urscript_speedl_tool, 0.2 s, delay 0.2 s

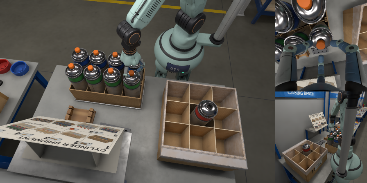R -33 722 511, 1 100 0, 58 0 -81, 53, tips 0 -34 147, 31 18 146, -28 16 147. Base. Camera 1083, 0 88 47, 100 0 0

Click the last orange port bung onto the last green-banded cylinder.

speedl(in_tool([0.090, -0.004, -0.172, 0.00, 0.00, 0.00]), a=5)
rq_move(134)
set_thumb([0.000, 0.000, 0.000])
set_index([0.000, 0.000, 0.000])
set_middle([0.000, 0.000, 0.000])
set_base([0.000, 0.000, 0.00])
